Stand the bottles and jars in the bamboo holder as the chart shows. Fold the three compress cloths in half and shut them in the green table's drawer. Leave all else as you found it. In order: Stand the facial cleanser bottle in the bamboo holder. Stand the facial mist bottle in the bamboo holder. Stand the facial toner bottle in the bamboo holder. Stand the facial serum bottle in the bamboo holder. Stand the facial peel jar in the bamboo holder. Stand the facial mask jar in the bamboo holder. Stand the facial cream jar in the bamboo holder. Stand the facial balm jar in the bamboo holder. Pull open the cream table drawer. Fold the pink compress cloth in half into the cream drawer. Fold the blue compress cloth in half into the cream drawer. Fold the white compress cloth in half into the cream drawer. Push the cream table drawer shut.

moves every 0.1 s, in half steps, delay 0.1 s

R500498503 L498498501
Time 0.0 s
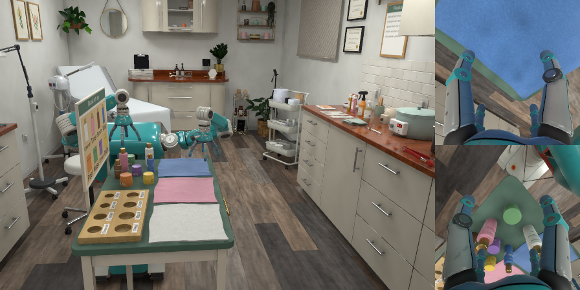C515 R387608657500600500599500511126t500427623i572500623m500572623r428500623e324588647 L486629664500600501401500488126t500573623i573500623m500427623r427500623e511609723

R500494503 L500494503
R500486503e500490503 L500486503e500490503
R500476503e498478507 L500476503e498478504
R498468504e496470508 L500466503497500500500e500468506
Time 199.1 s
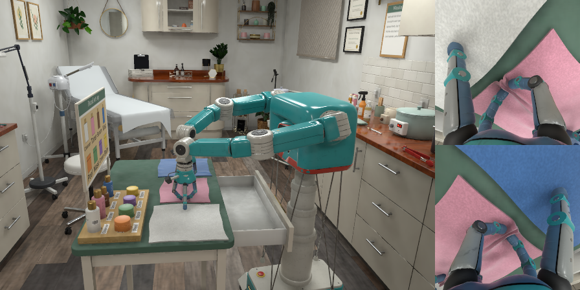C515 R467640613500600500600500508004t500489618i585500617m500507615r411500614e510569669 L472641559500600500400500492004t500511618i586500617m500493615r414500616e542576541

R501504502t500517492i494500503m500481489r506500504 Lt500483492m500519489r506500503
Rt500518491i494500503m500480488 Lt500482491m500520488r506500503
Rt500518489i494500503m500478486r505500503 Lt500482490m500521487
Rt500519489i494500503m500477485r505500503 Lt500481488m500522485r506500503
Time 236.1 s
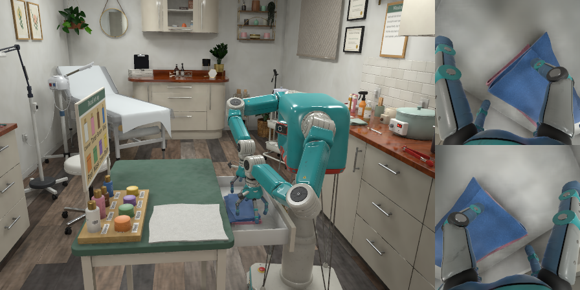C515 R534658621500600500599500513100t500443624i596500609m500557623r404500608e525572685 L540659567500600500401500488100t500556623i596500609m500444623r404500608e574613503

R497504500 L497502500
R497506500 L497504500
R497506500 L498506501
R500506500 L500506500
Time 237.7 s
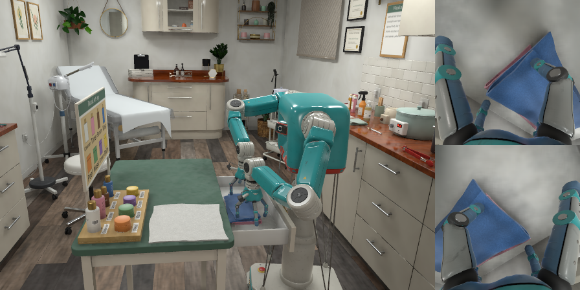C515 R534660621500600500599500513100t500443624i596500609m500557623r404500608e525574685 L540661567500600500401500488100t500557623i596500609m500444623r404500608e575614504

R502498499
hold
hold
hold
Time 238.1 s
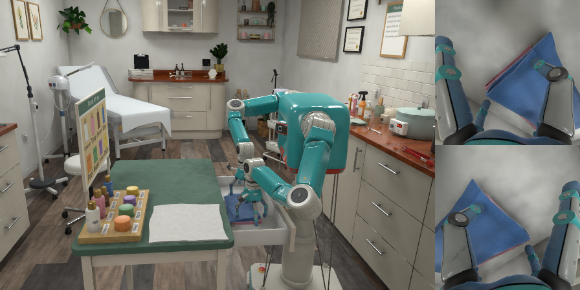C515 R534660621500600500599500513100t500443624i596500609m500557623r404500608e525574684 L540661567500600500401500488100t500556623i596500609m500444623r404500608e575614504

R500500500
L503500500
R500500500
R503500500 L500502500
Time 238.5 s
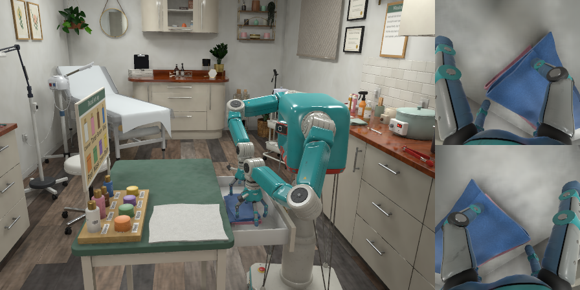C515 R533661621500600500599500513100t500443624i596500609m500557623r404500608e525574684 L540662567500600500401500488100t500557623i596500609m500444623r404500608e575614504

R503502500 L500502500
R502502499
R500502500 L503500500
L503502500
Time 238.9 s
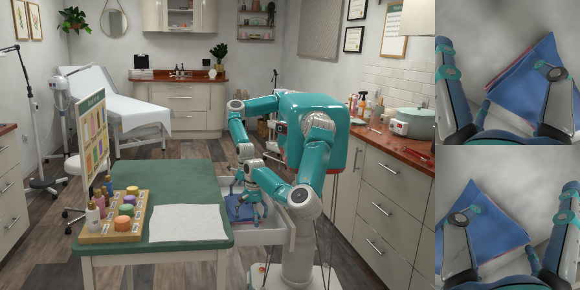C515 R534661621500600500599500513100t500443623i596500609m500557623r404500608e525575684 L540662567499600500401500488100t500557623i596500609m500444623r404500608e576614504

L500498500
R502496499
hold
hold
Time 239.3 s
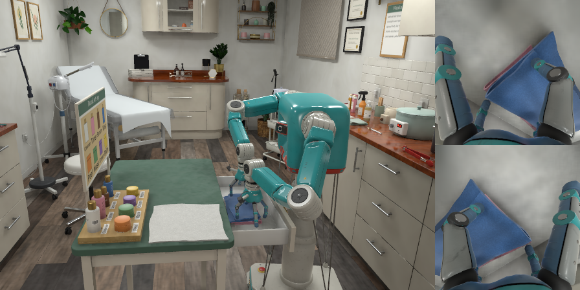C515 R534662621500600500599500513100t500443623i596500609m500557623r404500608e525575684 L540662567499600500401500488100t500557623i596500609m500444623r404500608e576614504

hold
hold
Rt500496500m500504500 Lt500504500m500496500
Rt500487500m500513500 Lt500514500m500488500
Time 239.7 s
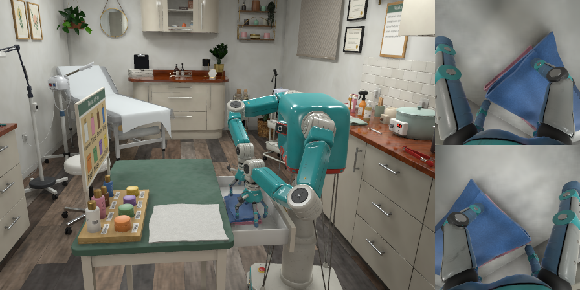C515 R534662621500600500599500513100t500443623i596500609m500557623r404500608e525575684 L540662567499600500401500488100t500557623i596500609m500444623r404500608e576614504

Rt500489500m500513500 Lt500517500m500484500
Rt500490499 Lt500515498
Lt500508498
Rm500501500 Lt500502500
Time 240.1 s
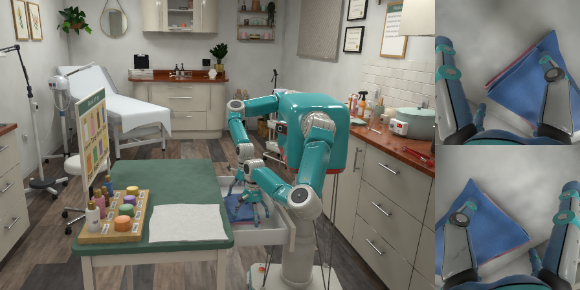C515 R534662621500600500599500513126t500431623i596500609m500570623r404500608e525575684 L540662567499600500401499488126t500574623i596500609m500428623r404500608e576614504

R500500500 Lt500499501
Lt500497501
L503500500
L500500500
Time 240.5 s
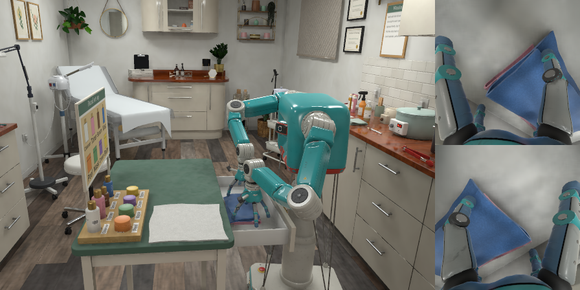C515 R533662621500600500599500513126t500429623i596500609m500571623r404500608e525575684 L540663567499600500401500488126t500574623i596500609m500427623r404500608e576614504

hold
R501498502 L497498500
R501500502
L497498500
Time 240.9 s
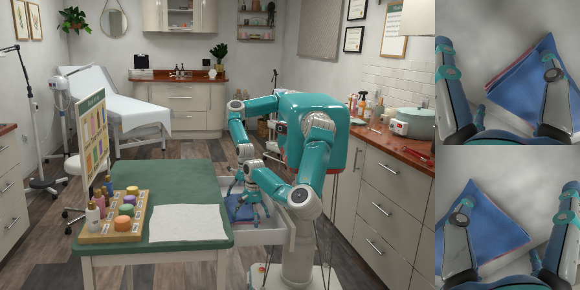C515 R533662621500600500599500513126t500429623i596500609m500571623r404500608e525575684 L539663567500600500401500488126t500573623i596500609m500427623r404500608e575614504

L497498500
R502498499 L497498500
hold
L497498500
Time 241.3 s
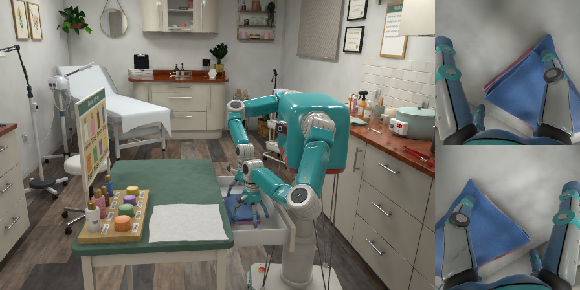C515 R533662621500600500599500513126t500429623i596500609m500571623r404500608e526575684 L538663567500600500401500488126t500573623i596500609m500427623r404500608e575614504

L497500500
R500500500
hold
hold
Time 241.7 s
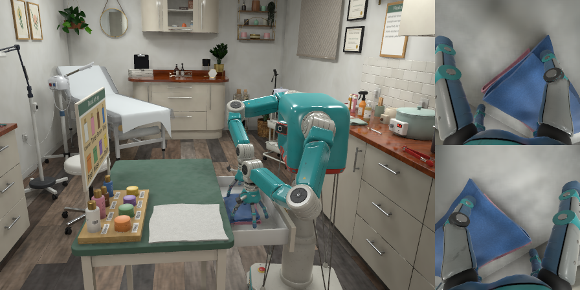C515 R533662621500600500599500513126t500429623i596500609m500571623r404500608e526576684 L538663567499600500401500488126t500573623i596500609m500427623r404500608e575614504

R503498500
hold
hold
hold
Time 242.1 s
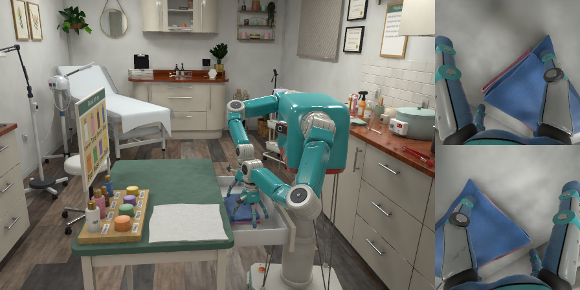C515 R534663621500600500599500513126t500429623i596500609m500571623r404500608e526576684 L538663567499600500401500488126t500573623i596500609m500427623r404500608e575614504

R500492500502500499500t500509500m500492500 L500492500499500498500t500492500m500508500
R500486500t500514500m500488500 L502484499t500487500m500512500
R500482500500502500500t500513500m500489500 L501482502t500488500
R501480502t500509500m500489499 L503486500t500491500m500509499
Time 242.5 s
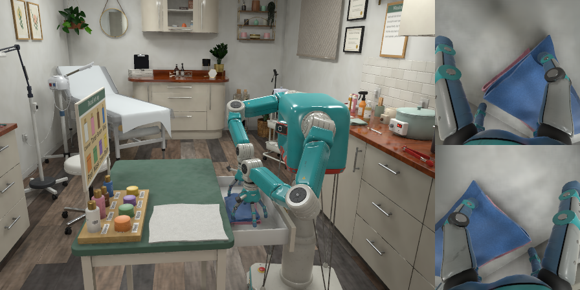C515 R533661621500600500599500513115t500436623i596500609m500564624r404500608e525575684 L538662567500600500401500488119t500566623i596500609m500434624r404500608e574614504

R501476502t500505500m500489500 Lt500497501i499500501m500508501r501500501
R500472503t500504500m500489500 L503494500t500504500i501500500m500502500r501500500
R498470501t500505500m500488500 L506496500t500502500m500501500
R497468503t500506500m500488500 L508496501t500499499m500500499
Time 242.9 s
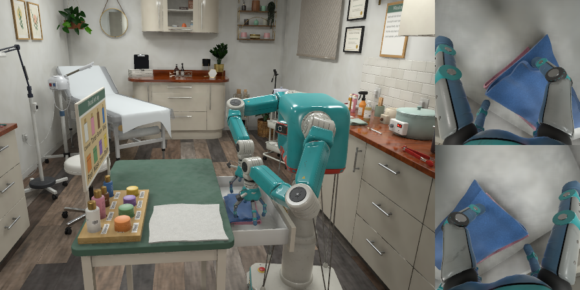C515 R533657621500600500599500512092t500446623i596500609m500551623r404500608e525572685 L538660567500600500401500488103t500559624i596500609m500443624r404500609e574614504

R498468504t500508500m500488500 L508498501t500497500m500503500r498500498
R498470504t500508500m500488500 L507498502t500486501i499500501m500519500r499500499
R498472504t500508500m500489500 Lt500498500i501500499m500499500r496500497
R498476504t500507500m500495500 L503500500m500496499
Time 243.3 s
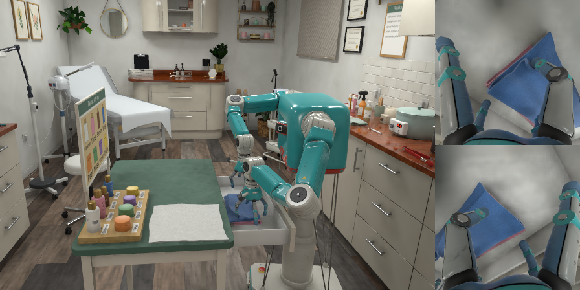C515 R533651622500600500599500512071t500454623i596500609m500538623r404500608e524568687 L540660567500600500401500488097t500557624i595500610m500447624r407500612e574614504

R498478504t500511500m500496500 L503502500r497500497
R498478504t500506500 L504504502i502500498r497500497
R498478504t500506499i499500501m500488497r501500501 L504504502r497500497
R498482504t500503500i501500500m500499500r501500500 L503504500r498500498
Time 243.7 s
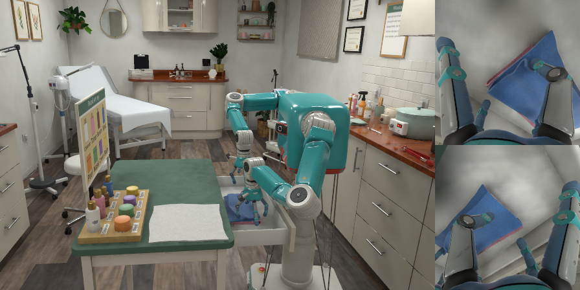C515 R532646622500600500599500512054t500464623i596500609m500532623r404500608e524565689 L540661567500600500401500488100t500557623i595500610m500443623r407500611e575614504

R500488503t500506499i499500500m500493498
Rt500513497i497500503m500486495r502500502 L500500500
Rt500501500i500500499m500501500r498500498 Lr498500498
Rt500499501i503500497m500507502 Lr498500498
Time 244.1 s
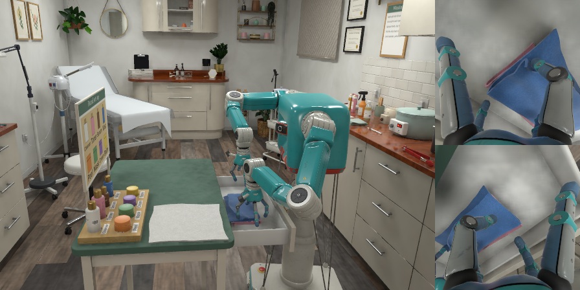C515 R532644623500600500599500512034t500473621i593500611m500521620r407500612e523564689 L540662567500600500401500488100t500557623i595500610m500443623r408500612e575614504

Rt500495502i503500497 Lr496500496
Rr497500497
Rr498500498 L501500502
L501502502
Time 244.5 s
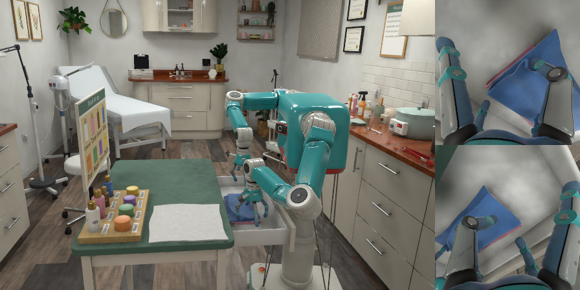C515 R532644623500600500599500512047t500470623i596500609m500530623r406500611e523564689 L540662567500600500401500488100t500557623i595500610m500443623r408500612e575614504

L502502499
Rr498500498 L502502499
hold
L501500502
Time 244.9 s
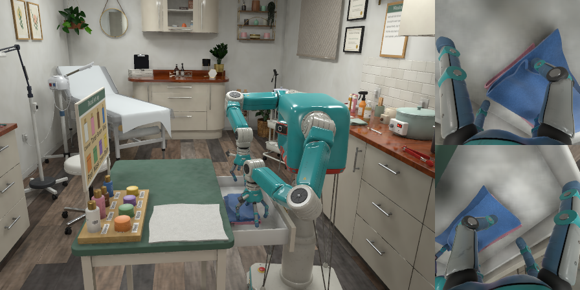C515 R532644623500600500599500512048t500469623i596500608m500531623r407500612e523564689 L540663567500600500401500488101t500557623i595500610m500443623r408500612e575615504

Rr498500498 L501500502
L502500499
Rr498500498 L502502499
Rr498500498
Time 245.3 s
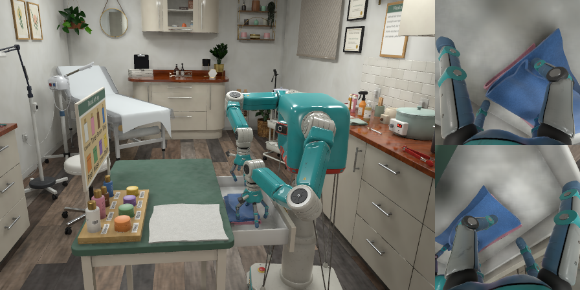C515 R532644623500600500599500512048t500469623i596500608m500531623r409500613e523564689 L540663567500600500401500488101t500557623i595500610m500443623r408500612e576615504

L501500502
L500500500
Rr496500497
hold
hold
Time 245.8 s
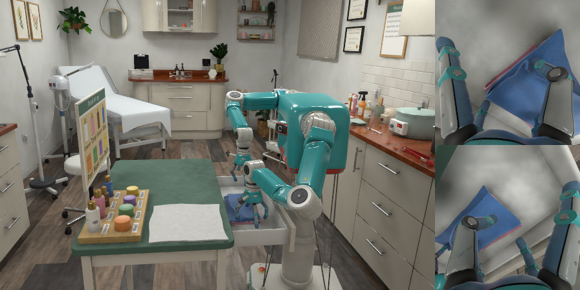C515 R532644623500600500599500512048t500469623i596500608m500531623r409500613e523564689 L540664567500600500401500488101t500557623i595500610m500443623r408500612e576615504

Rr497500497 L500494500500500494500
Rr497500497 L499490498501498489500
Rr497500497 L499488498503498487500t500499500
Rr498500498 L499490498503500487500
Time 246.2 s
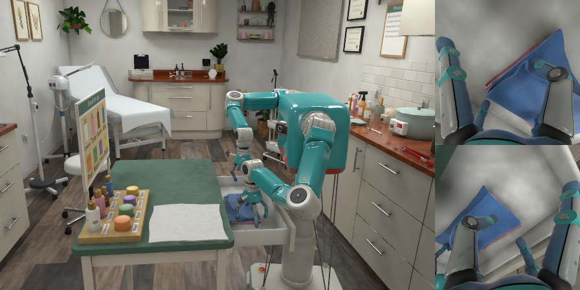C515 R532644623500600500599500512048t500469623i596500608m500531623r407500612e523564689 L540663567504600500401504488101t500557623i595500610m500443623r408500612e574615505

L499488498503500487500
L497488500501500489500e479486500
Rr498500498 L499492498499500493500
Rr498500498
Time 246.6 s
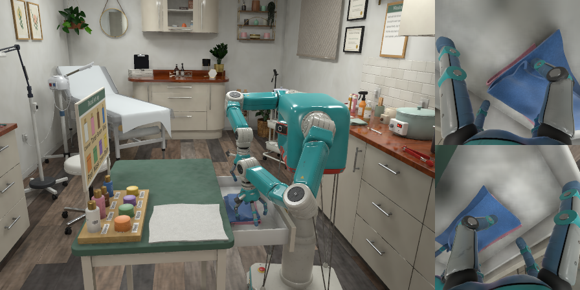C515 R532644623500600500599500512048t500469623i596500608m500531623r408500612e523564689 L539661567513599501402513487100t500556623i595500610m500443623r408500612e571612505

Rr498500498
Lt500501500
Lt500497500i501500499m500504500
Rr496500497 L497498500t500489500m500513500
L494498500t500488500m500513500
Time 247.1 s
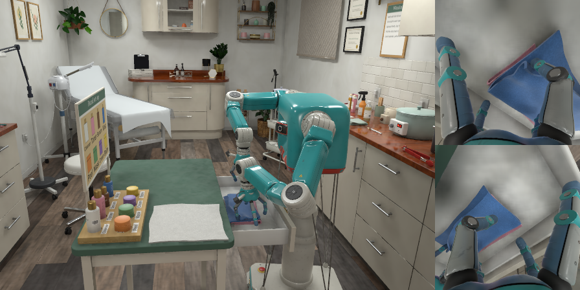C515 R532644623500600500599500512048t500469623i596500608m500531623r410500614e523564689 L539661567514599501402514487094t500554623i595500610m500447623r408500612e570612505

L492496499m500513500
Rr497500497 L490496498t500495500i502500498m500512500
Rr497500497 L492498499t500497500m500512500
Rr497500497 L493498498t500496500m500512500
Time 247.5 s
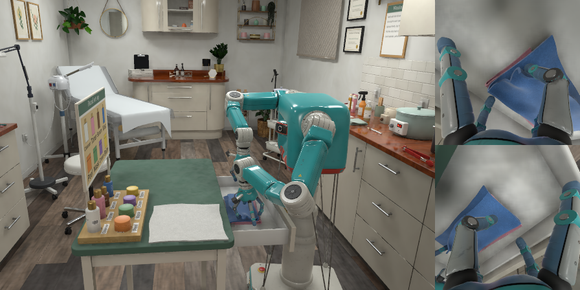C515 R532644623500600500599500512048t500469623i596500608m500531623r407500611e523564689 L537661566514599501402514487071t500544623i594500610m500460623r408500612e570612505

Rr498500498 L493498498t500491500m500512500
L493498498t500488500m500512500
L492498499t500488500m500509500
Rr498500498 L493496498t500488500m500505500
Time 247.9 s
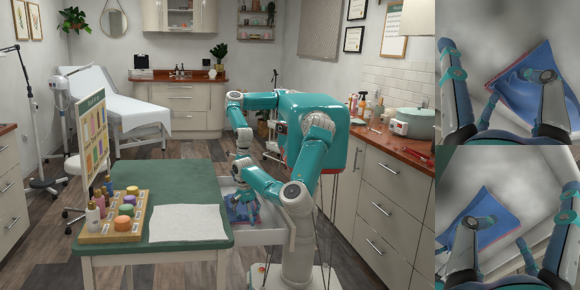C515 R532644623500600500599500512048t500469623i596500608m500531623r408500612e523564689 L536661566514599501402514487049t500535623i594500611m500473623r408500612e569612505

Rr496500496 L493496498t500496499m500505499
L493498498t500488495i500500499m500519492r498500498
L494498500t500480490i498500502m500531483r501500501
L494498500t500479490i495500504m500530481r503500503
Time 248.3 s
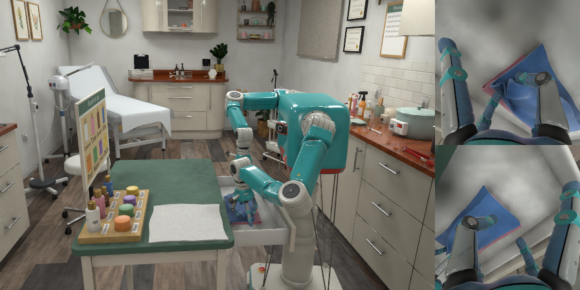C515 R532644623500600500599500512048t500469623i596500608m500531623r408500612e523564689 L534661566514599501402514487026t500523621i593500611m500484620r408500612e568612505

L493498498t500487495i495500504m500518490r504500503
L493498498t500496500i495500504m500506499r505500503
L492496499t500500502i496500503m500500503r504500503
L492496499t500501502i496500502m500498504r505500503
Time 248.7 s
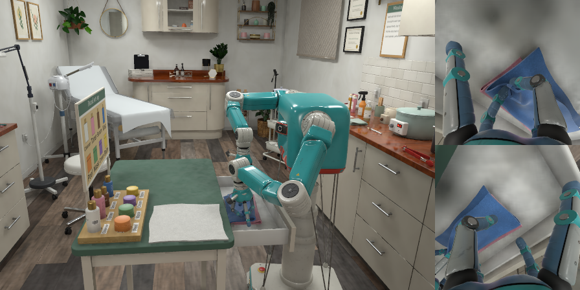C515 R532644623500600500599500512048t500469623i596500608m500531623r408500612e523564689 L532661565514599501402514487004t500515619i587500616m500497615r414500616e567611506

Lt500499501m500498504r505500503
Lt500498501i499500500m500498504r502500501
Lt500498501i498500501m500499503
Lt500499501i499500501m500499502
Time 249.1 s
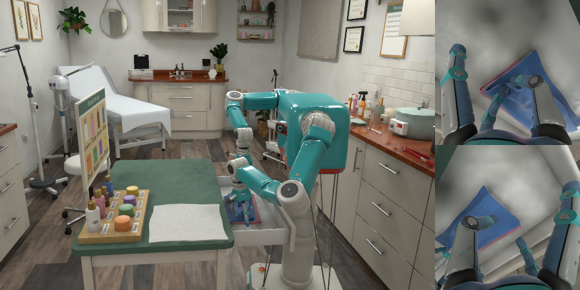C515 R532644623500600500599500512048t500469623i596500608m500531623r408500612e523564689 L531661565514599501402514487007t500515621i584500617m500494620r417500619e566611506

Lt500500501i501500499r497500498
Li504500497m500499501r496500497
Li506500496m500499501r494500496
Li507500496m500499501r494500496
Li505500496r495500496
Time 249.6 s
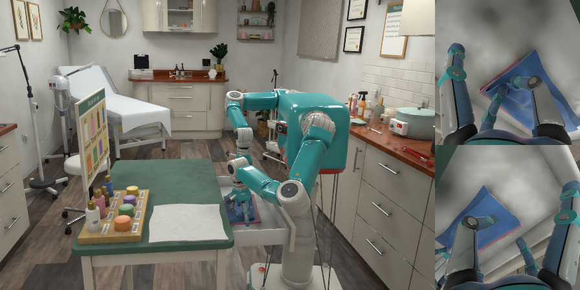C515 R532644623500600500599500512048t500469623i596500608m500531623r408500612e523564689 L531661565514599501402514487009t500515623i586500616m500493622r414500616e567611506

L500498500500500506500t500503500i504500497m500495501r496500497
L499496498499500514500t500509500i504500496m500486501r495500496
L499496498498500520500t500513501i505500496m500480501r495500496
L497494500498500520500t500512500m500482500r496500497
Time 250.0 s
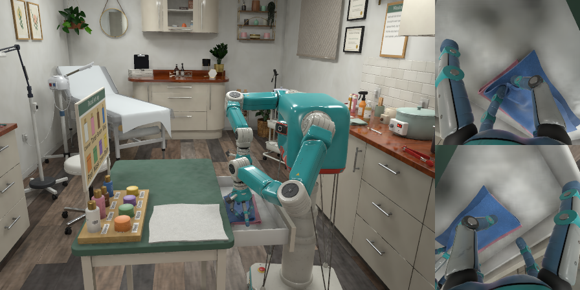C515 R532644623500600500599500512048t500469623i596500608m500531623r408500612e523564689 L531661565509600501401509487016t500518623i592500612m500489623r407500612e568611505

L496494501497500518500t500507500i503500498m500488500
L494494500497500518500
L494496500498500520500
L494496500498500520500
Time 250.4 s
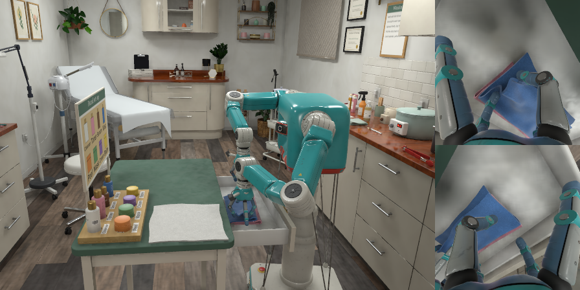C515 R532644623500600500599500512048t500469623i596500608m500531623r408500612e523564689 L529660565493600499401493487045t500529623i597500608m500471623r404500609e571611503

L496496498497500518500
L494496500497500518500
L494496500499500517500
L494496500497500515500
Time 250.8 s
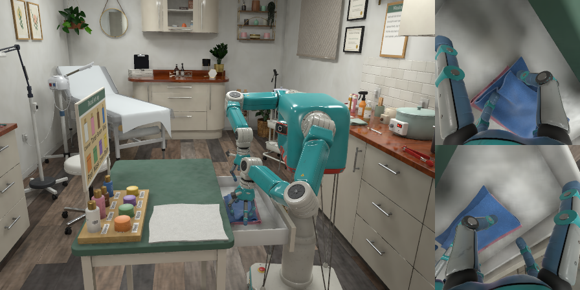C515 R532644623500600500599500512048t500469623i596500608m500531623r408500612e523564689 L527660565480598497403479488046t500529623i596500608m500471623r405500609e573611503

L496496498499500514500
L497494500500500513500
L497496500499500508500
hold
